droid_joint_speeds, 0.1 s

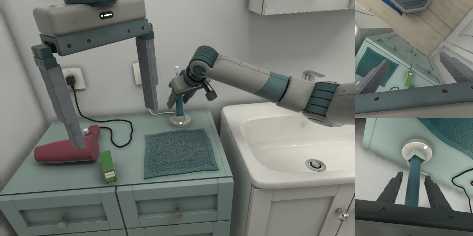R joints 45 44 -33 89 32 -76 39, 790 -470 84, 62 -18 -76, 29 96 0, 56. L joints 106 10 -85 98 107 -96 89, 520 -53 312, 0 0 -100, 0 100 0, 128. Torso joints 711. Camera 227 117 500, 60 -62 -51, -74 -67 -6

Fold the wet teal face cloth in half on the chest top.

[-0.02, 0.09, 0.04, 0.27, 0.05, -0.19, 0.09, 0.56, 0.00, 0.00, 0.00, 0.00, 0.00, 0.00, 0.00, 0.00, 0.000]
